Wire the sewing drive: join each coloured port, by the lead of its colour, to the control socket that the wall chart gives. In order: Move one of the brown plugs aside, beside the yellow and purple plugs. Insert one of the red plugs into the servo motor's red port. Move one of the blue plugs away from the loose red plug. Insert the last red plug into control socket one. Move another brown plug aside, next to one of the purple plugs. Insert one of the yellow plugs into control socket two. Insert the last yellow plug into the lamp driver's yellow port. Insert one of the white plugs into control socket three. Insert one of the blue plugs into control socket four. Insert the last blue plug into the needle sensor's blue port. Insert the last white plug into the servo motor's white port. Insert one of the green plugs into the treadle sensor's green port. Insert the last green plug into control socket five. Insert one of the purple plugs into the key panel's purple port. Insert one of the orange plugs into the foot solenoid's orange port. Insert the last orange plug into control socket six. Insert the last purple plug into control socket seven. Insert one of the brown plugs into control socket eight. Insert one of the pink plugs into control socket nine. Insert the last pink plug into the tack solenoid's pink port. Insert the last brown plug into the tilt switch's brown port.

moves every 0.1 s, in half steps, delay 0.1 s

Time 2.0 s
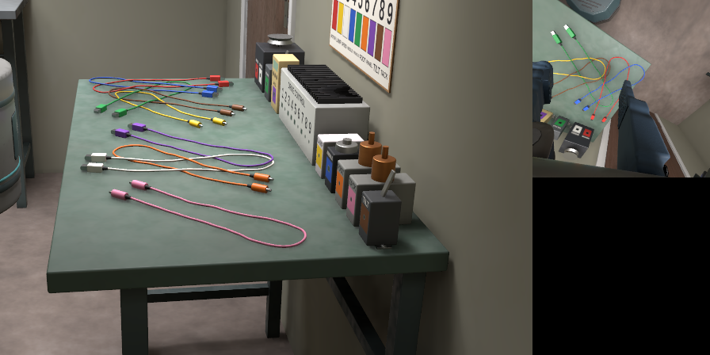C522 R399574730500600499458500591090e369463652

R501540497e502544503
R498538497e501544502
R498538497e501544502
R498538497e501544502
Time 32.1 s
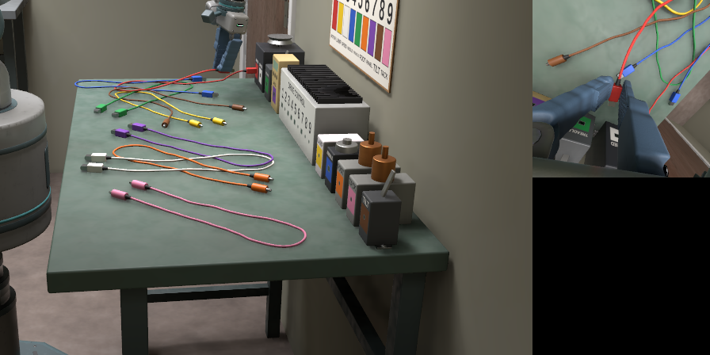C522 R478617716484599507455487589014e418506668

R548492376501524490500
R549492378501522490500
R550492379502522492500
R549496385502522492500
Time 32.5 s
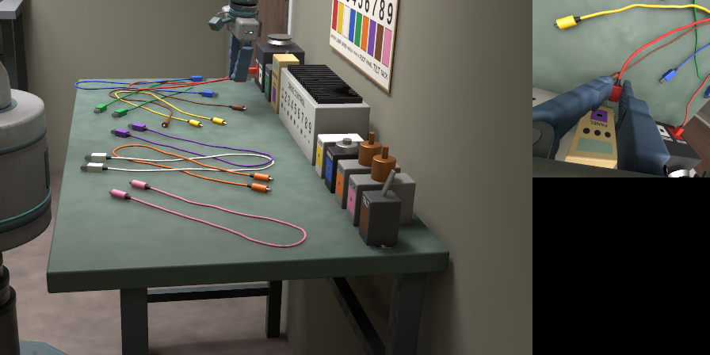C522 R488615690492599511470487595014e419499654

R551508405500518493500
R548524434498514494500
R543538467
R535542492
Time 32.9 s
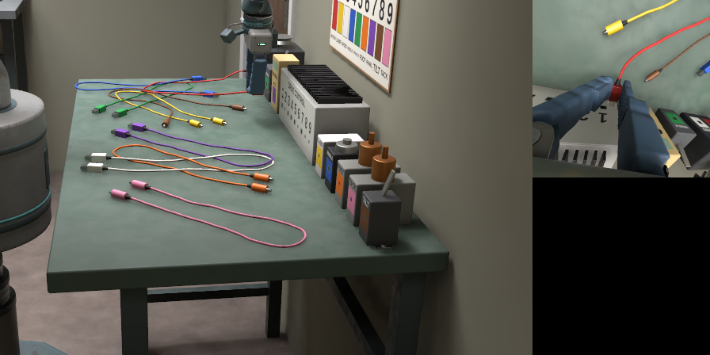C522 R500620672498599513482487598014e425502644

R521532503
R509516503501502497500
R501502502
hold
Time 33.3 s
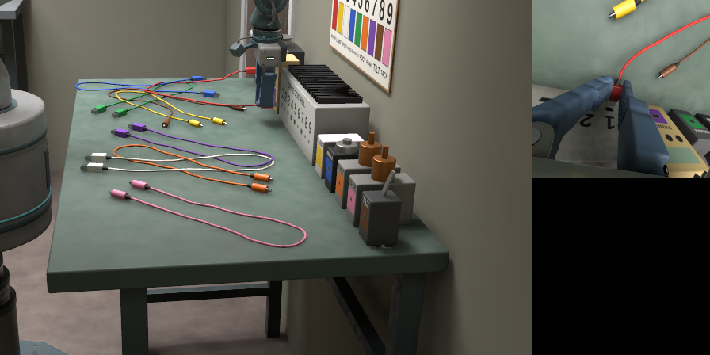C522 R504625673499599513483487598014e429505645

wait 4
R497498502
R496498505
hold
hold
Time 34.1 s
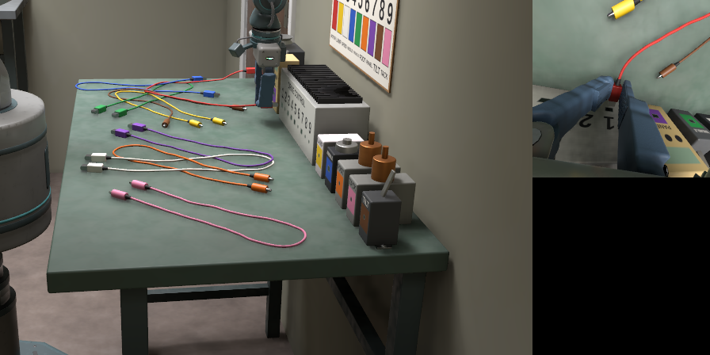C522 R503625673499599513483487598014e428505645

hold
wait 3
R501496497501498502500
R504496495503496505500
R508498497
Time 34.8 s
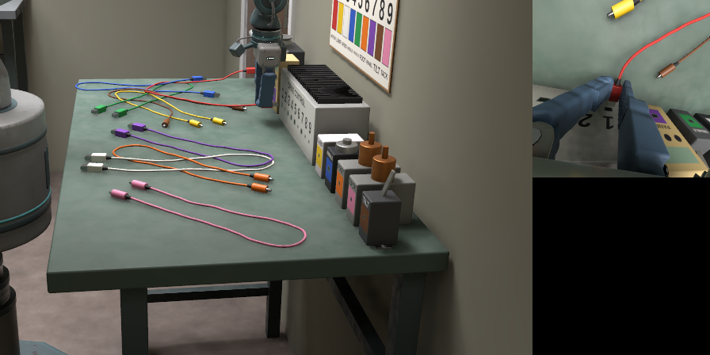C522 R504625673497599514481486597014e429506644

R509498499
R508498502
R508496502
R511498502
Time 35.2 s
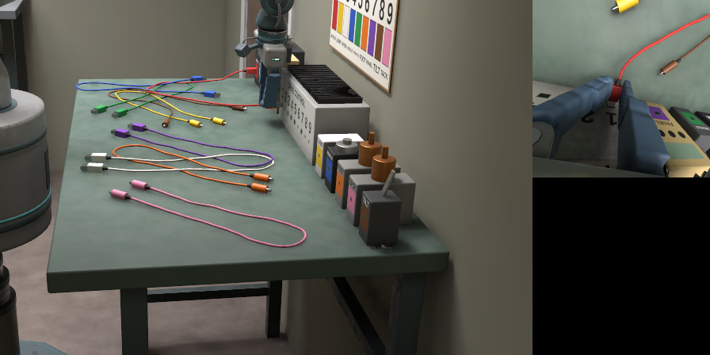C522 R506625673496599514481485597014e431508644

R514496503
R517496504
R519496504
R522496505
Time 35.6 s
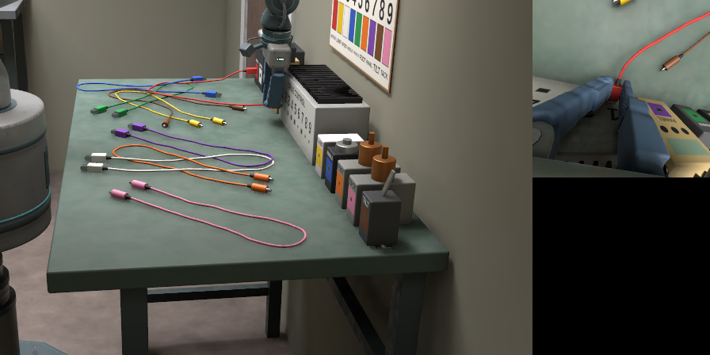C522 R508625674495599514482485597014e433510645

R525496505
R525496505
R510500501
R504500500
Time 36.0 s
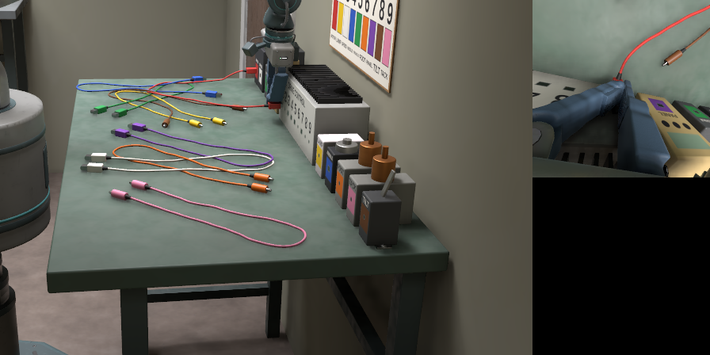C522 R510624674497599514481485597000e433511645

hold
hold
R497498499500500500500
hold
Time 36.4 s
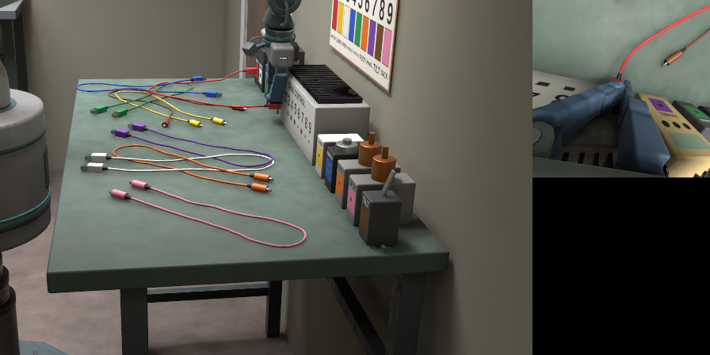C522 R510624674497599514481486597000e433511645

hold
hold
hold
R499498498500500500524
hold
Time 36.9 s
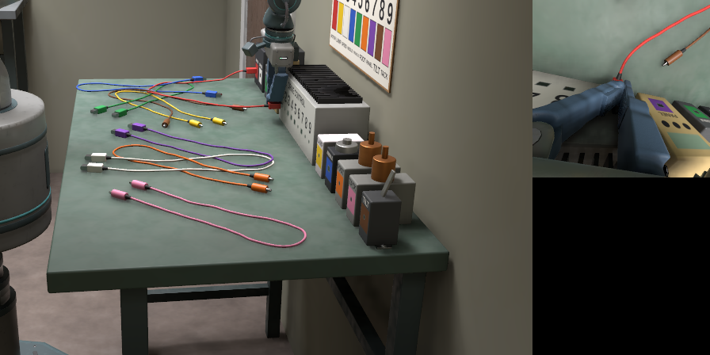C522 R510624674497599514481486597000e433510645

hold
hold
hold
R496500500
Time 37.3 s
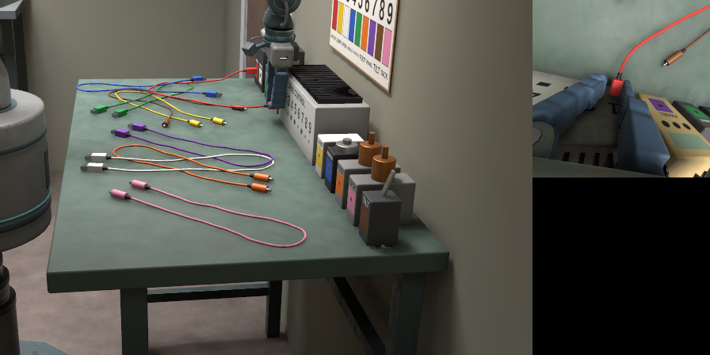C522 R510625674497599514481486597024e433510645

R494502502
R488506500
R486506500499500498500
R487504499
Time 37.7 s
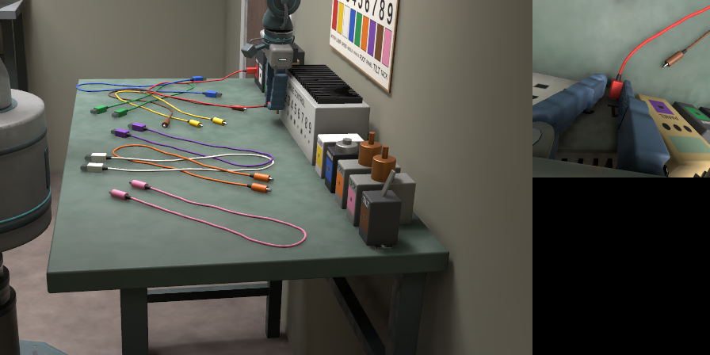C522 R509626674497599514481486597024e432510645

R494500499
hold
R499498498498500501476
hold
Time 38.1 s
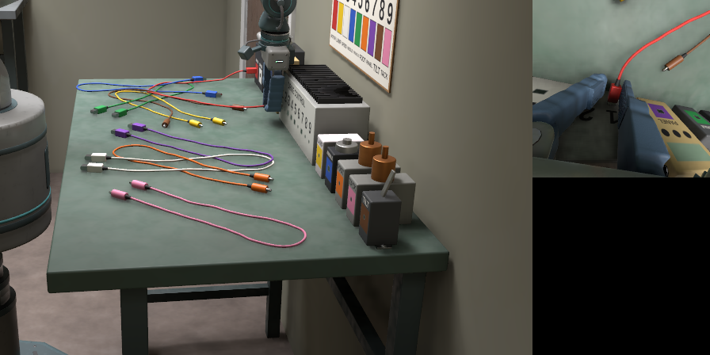C522 R508626674498599514481486597024e432509645

R497498499500500500500
hold
hold
hold
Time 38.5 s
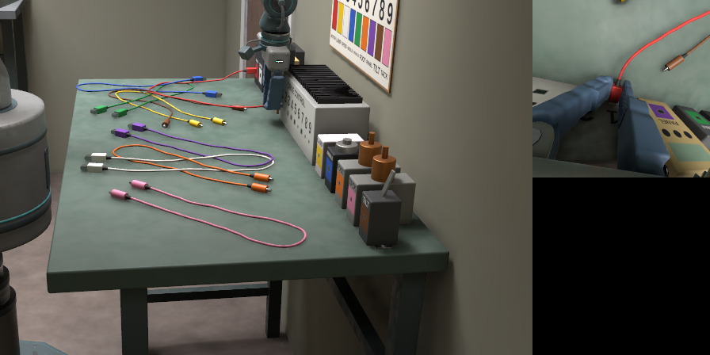C522 R508626674497599514481486597015e432510645

R503494501498500501500
R507492503498502504500
R512492504
R517492504
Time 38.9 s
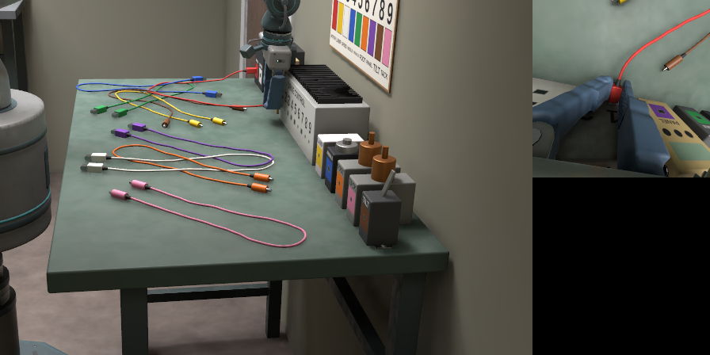C522 R508626674494599512483487598015e433511645

R522492505
R525492505
hold
R514492503
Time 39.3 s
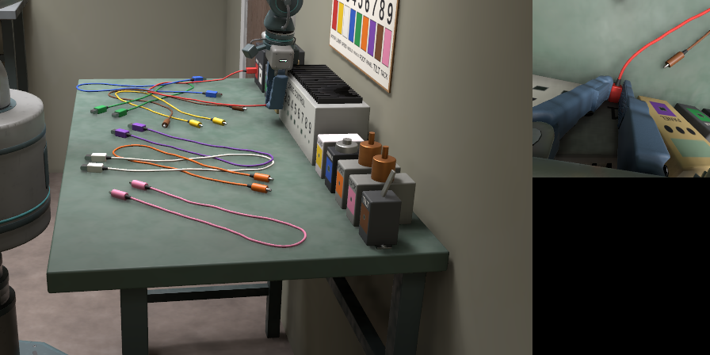C522 R509626674495599512483487598015e434513646

R504494502
R496496500
R493496500
hold
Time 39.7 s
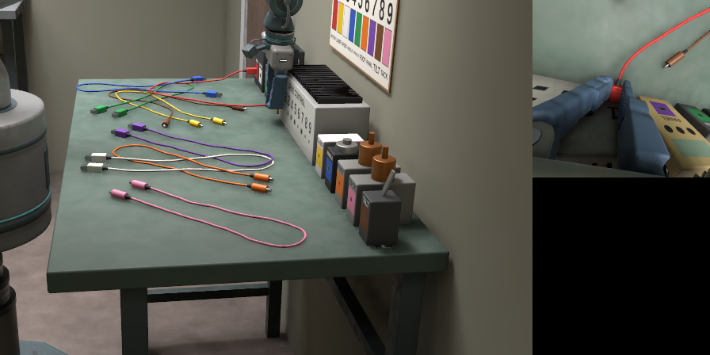C522 R509626674495599512483487598015e434512646

hold
R496496500
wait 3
R496496500500500500510
R496496500500500500507
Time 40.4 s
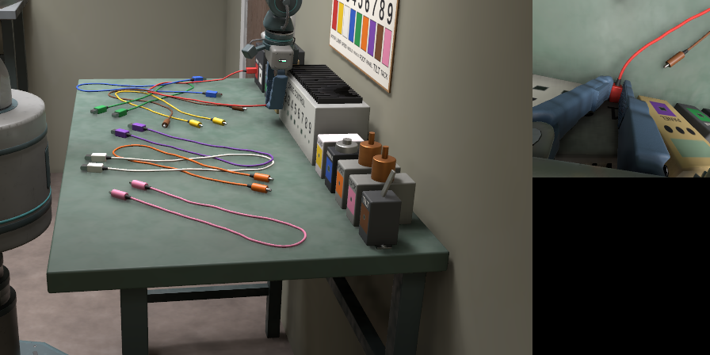C522 R509626674496599513483487598015e433511645

hold
hold
hold
R494488499
R489476498
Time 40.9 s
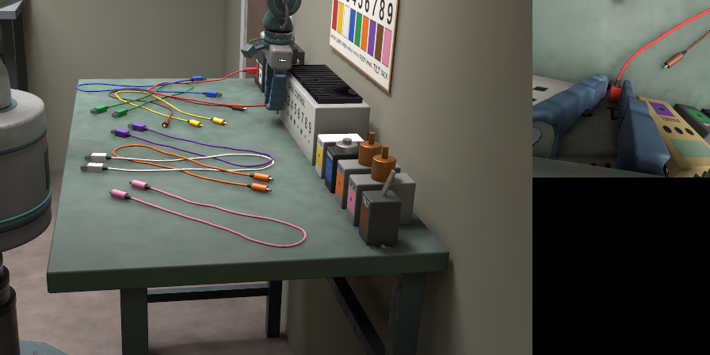C522 R509626674495599513483487598022e433511645

R482460498
R477452498
R467452490500504500500
R457460478503512501500
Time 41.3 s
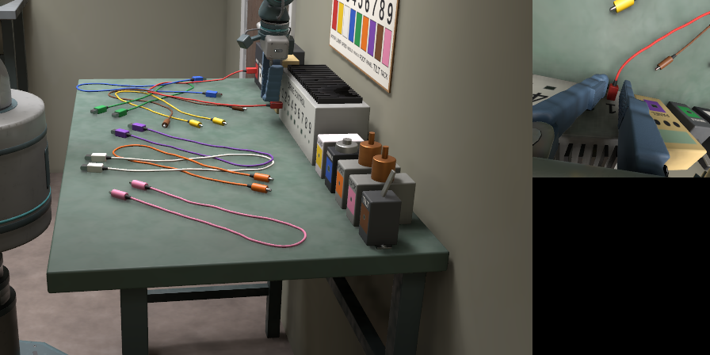C522 R505618673496599513483487598022e427504644

R460472460507530500500
R472482442509548499500
R486490430511560498500
R495494429511564498500
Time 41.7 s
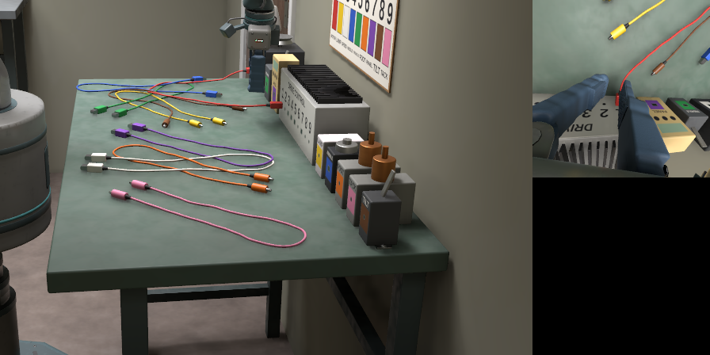C522 R499613664501598518508482598022e420495636

R496496443509554496500
R497496462505536497500
R497496481501518497500
R498496494499508498500
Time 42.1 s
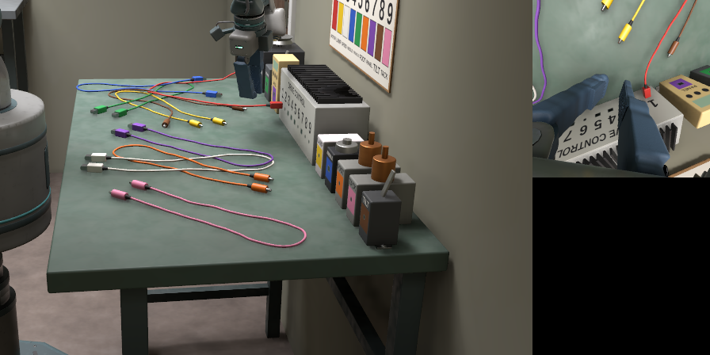C522 R499613653510597522540476588022e416492631

R497498499
hold
hold
B497504500
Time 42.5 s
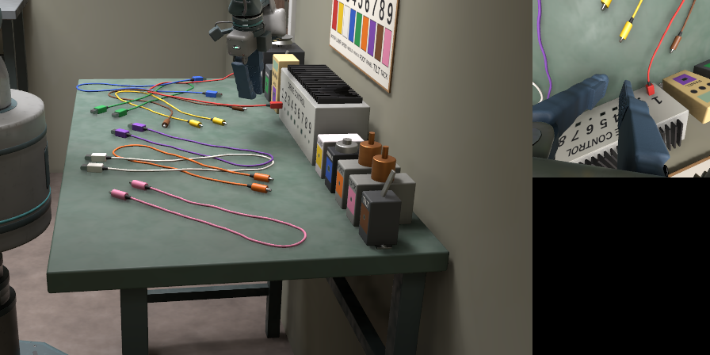C522 R499613653510597522541476588022e416492631

B491513500
B483524500
B475535501
B469543501
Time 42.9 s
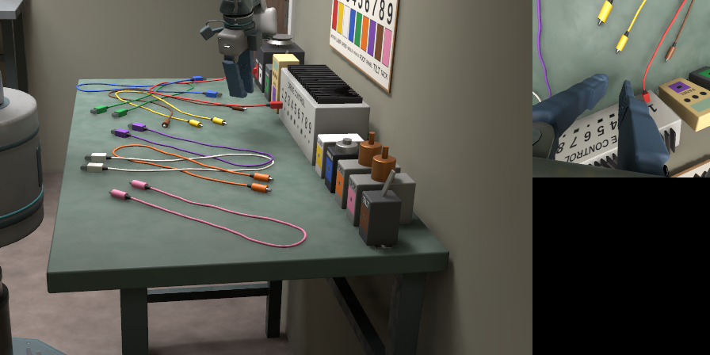C522 R489613658510597522541476588022e406491636

B465549501
B462551501
B462552501
B464550501
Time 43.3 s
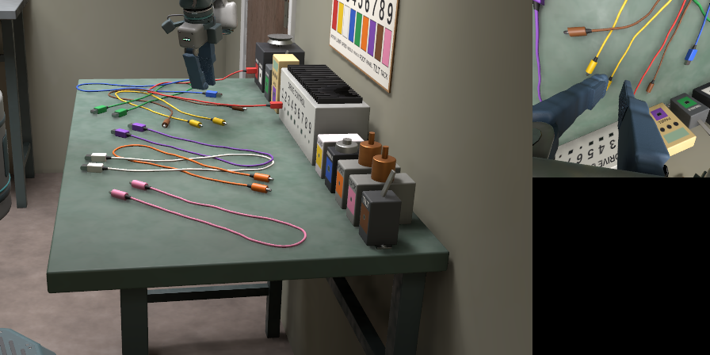C522 R469613669510597522541476588022e389492646

B468546501
B472538501
B479529501
B487518500
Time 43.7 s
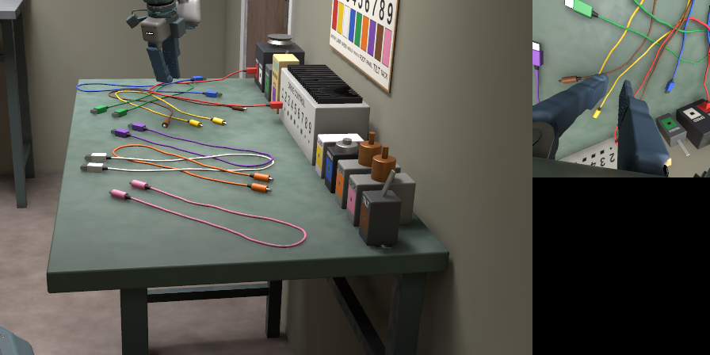C522 R449613681510597522541476588022e369492657

hold
hold
hold
hold
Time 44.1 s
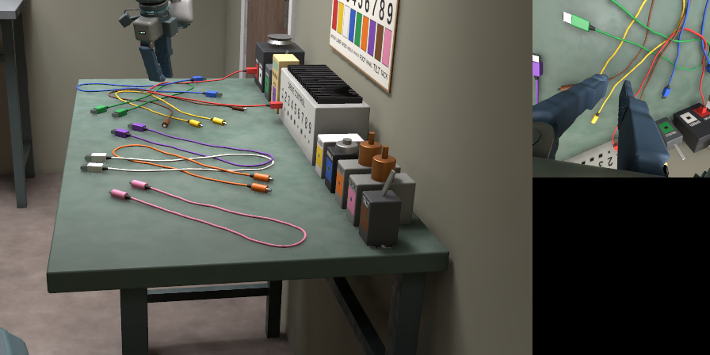C522 R447613682510597522541476588022e364492660

hold
hold
hold
R512498504
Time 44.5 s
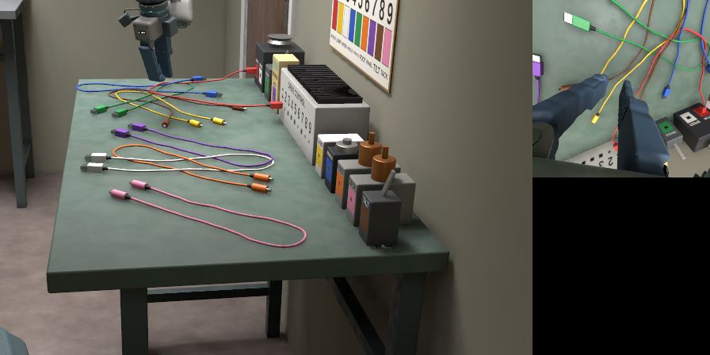C522 R446613682510597522541476588022e364492660

R530498507
R561498513
R586496516
R605498518
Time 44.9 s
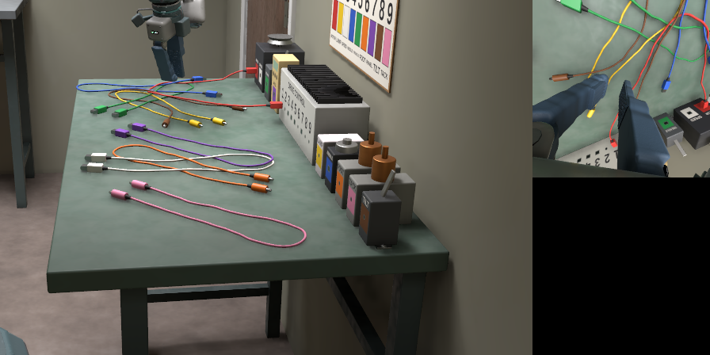C522 R458613684510597522541476588022e372498661

R610498519
R608496520
R598496520
R572498515
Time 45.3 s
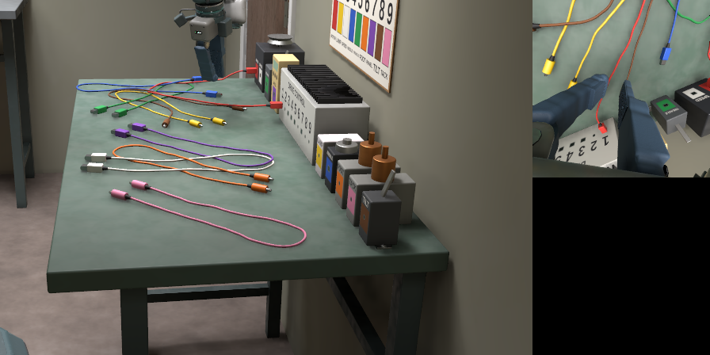C522 R481613688509597521541477588022e386515664

R544498509
R518494505
R504496502
hold
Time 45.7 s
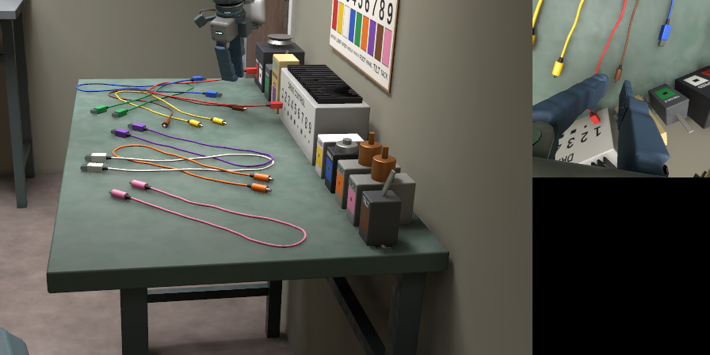C522 R487613689510597522541476588022e390522664

hold
R499508506502500499500
R500524512
R504548521503500498500
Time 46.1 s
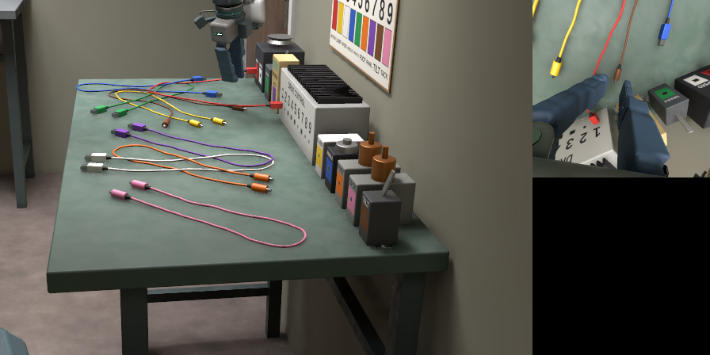C522 R488615690510597522541475588022e391523665

R506564527507498496500
R505566523
R504558517505500497500
R501544509
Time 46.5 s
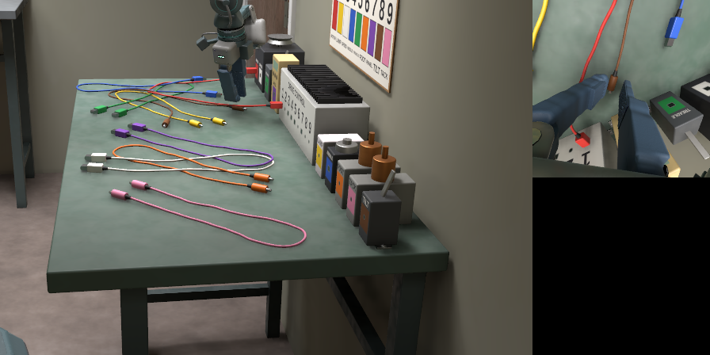C522 R489629695512596526539471587022e394530666

R497532502
R496518500
R496508500
R496506500
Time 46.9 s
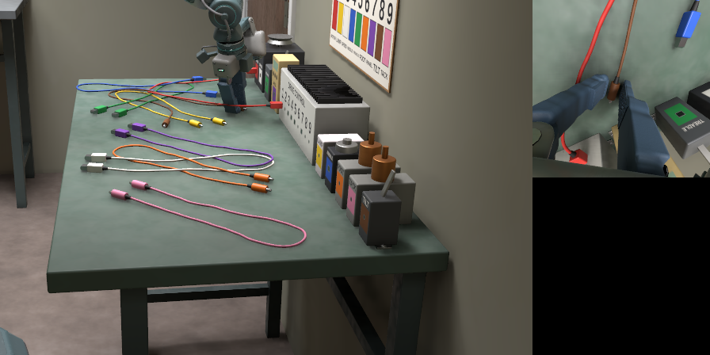C522 R489633695513596527540471587021e395532666

hold
R497506502500500500479
hold
hold
hold
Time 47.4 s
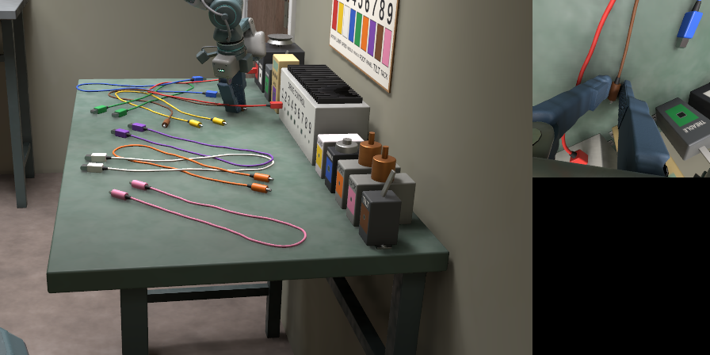C522 R489634695512596526540471587012e395532666

R498500501
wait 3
R498496501
hold
hold
R496498500
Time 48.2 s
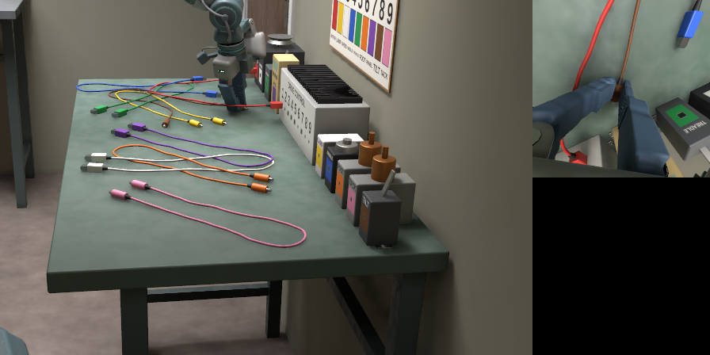C522 R489634695512596527540471587011e395532666

R496498500500500500511
hold
R497498499
hold
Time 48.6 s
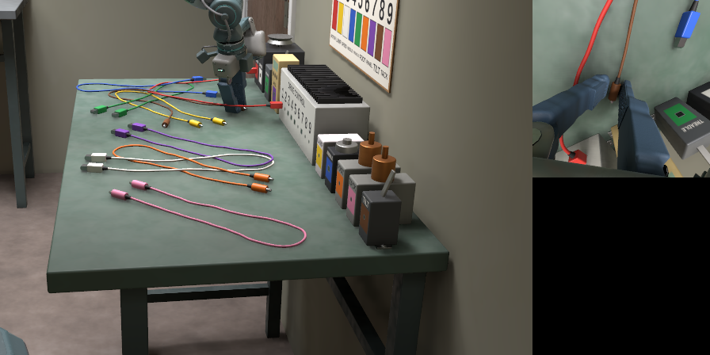C522 R489633696513596527540470587021e395532666

hold
R494502499
R492502503
R489502502
R489504502
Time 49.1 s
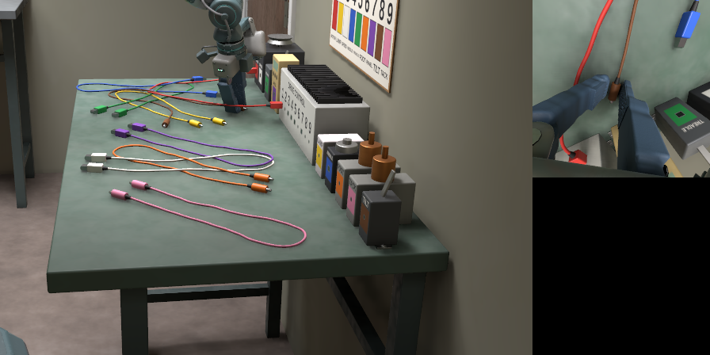C522 R489633696513596527540471587021e395531666

hold
R494506502
R494506502500500500479
hold
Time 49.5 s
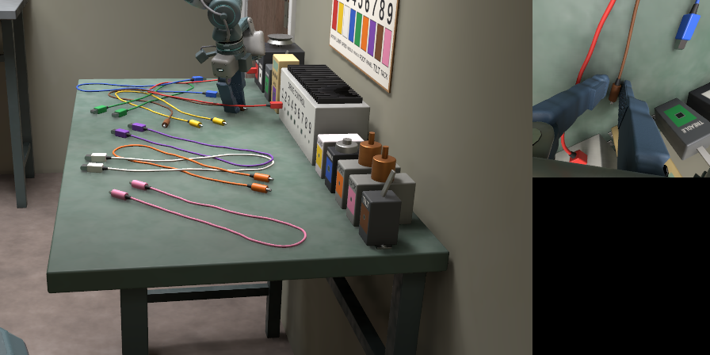C522 R489634695513596526539471587021e395531667

hold
hold
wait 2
R497490502
R497478502
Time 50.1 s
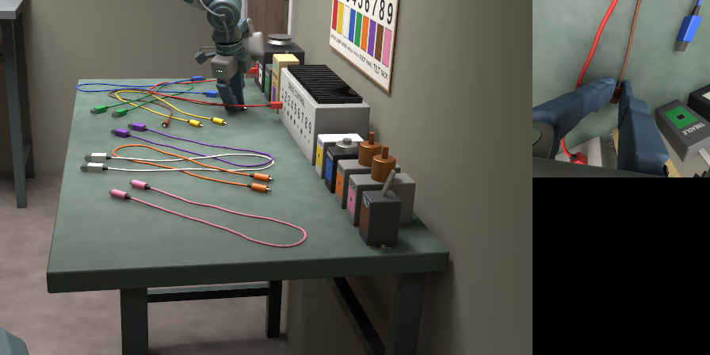C522 R488634695512596527539471587011e394531667

R494456502
R488440496
R475436483498504501500
R459446467498510504500
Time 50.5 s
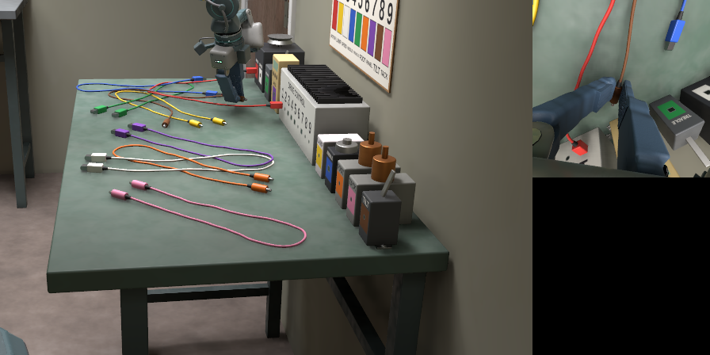C522 R487625695513596526540471587011e391523666

R439464442495516503500
R422480424495520503500
R412492412493522504500
R411496407492524505500
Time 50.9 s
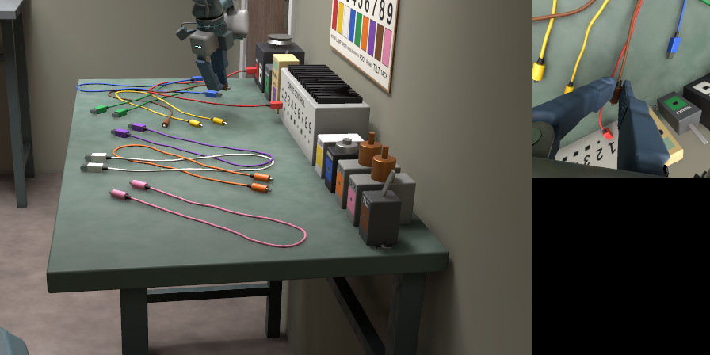C522 R474619682514596522551474582011e380507659

R410498406490524507500
R409498407491524508500
R408498405493524507500
R409498407493524507500
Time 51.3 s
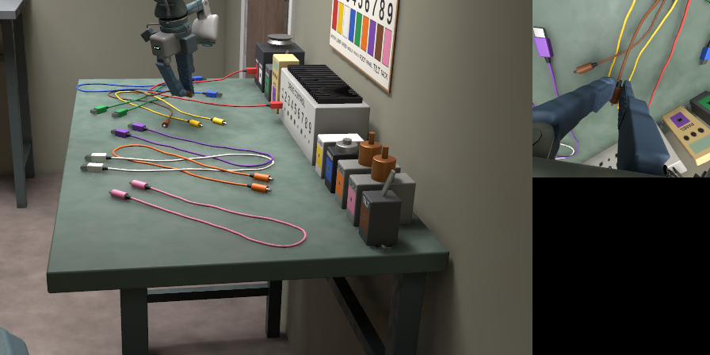C522 R456619662514598515565480573011e370496652

R409498407493524507500
R409498407493526507500
R409498404494526509500
R411498407494524509500
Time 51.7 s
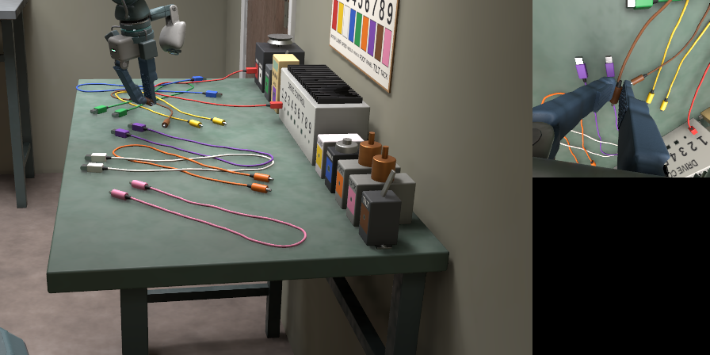C522 R439619645512599509577485563011e362490647

R420508416494522509500
R431518430493518507500
R454538451494512506500
R475554473498506504500
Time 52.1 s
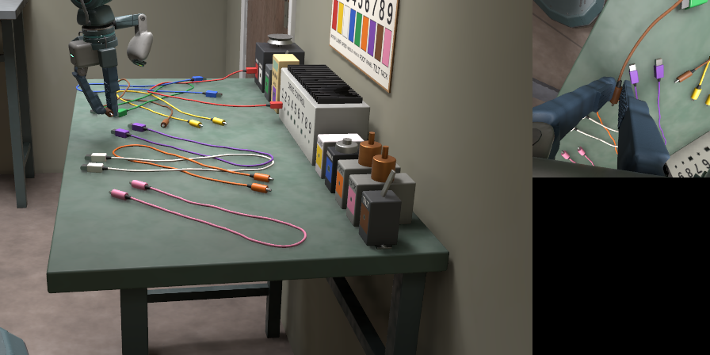C522 R421622626508600504587491549011e355487639

R492556491
R496546498
R496526500
R498512501499502498500
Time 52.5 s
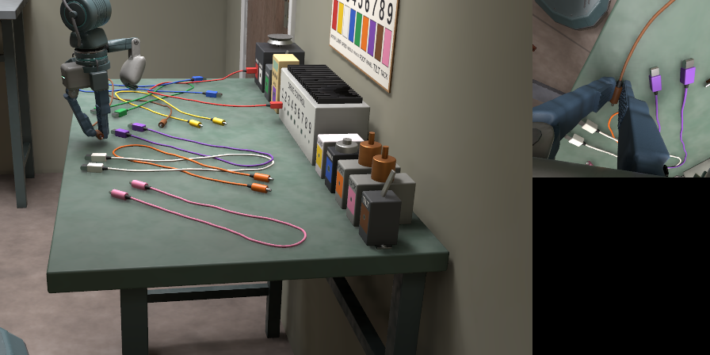C522 R420633624506600503588493548011e362491637

R498502501
hold
hold
R497498499500500500511
hold
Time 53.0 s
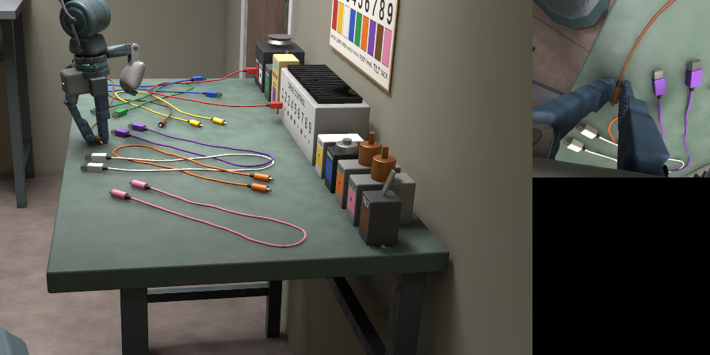C522 R420634624506600503588493547011e362492637

hold
R498498501
hold
hold
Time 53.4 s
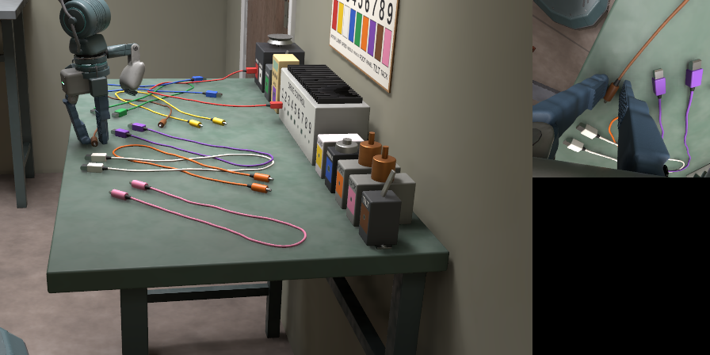C522 R420634623506600503588493547022e362492637

R498492501
R498482501
R498462504
R497442507500498500500
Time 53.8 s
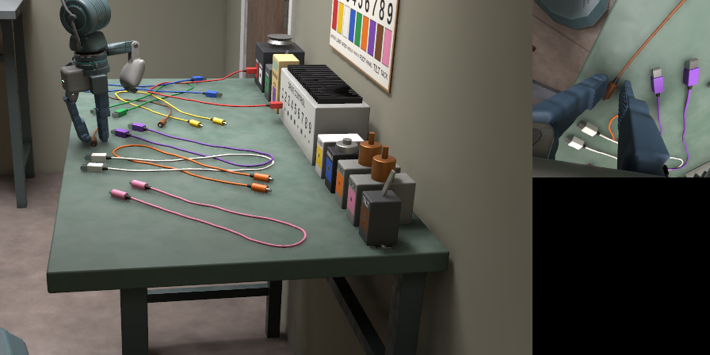C522 R420631624506600503588493547022e360490637

R501434521501494497500
R508442542502488496500
R516456573506482494500
R524468599506476491500
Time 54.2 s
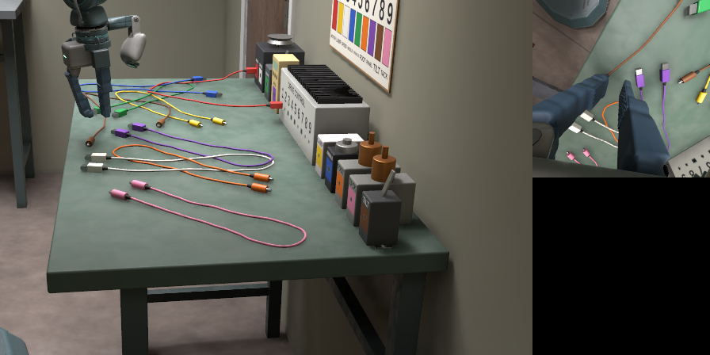C522 R422619632509599505584490554022e353485643

R524476615508472490500
R525480620508470490500
R526480617511472491500
R524482611511474491500
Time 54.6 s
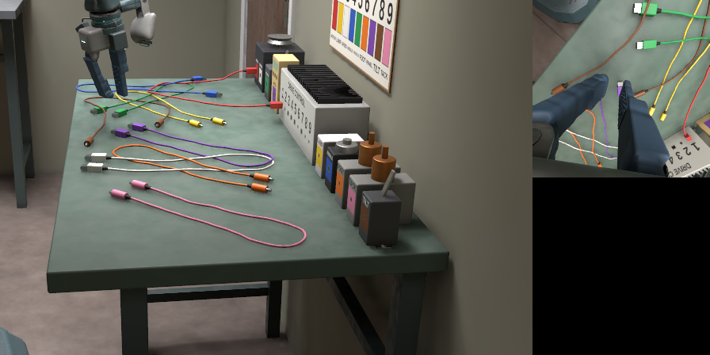C522 R427615656513598512570482569022e351483651

R519484592509478492500
R514488565507484496500
R507492536505490497500
R503496515
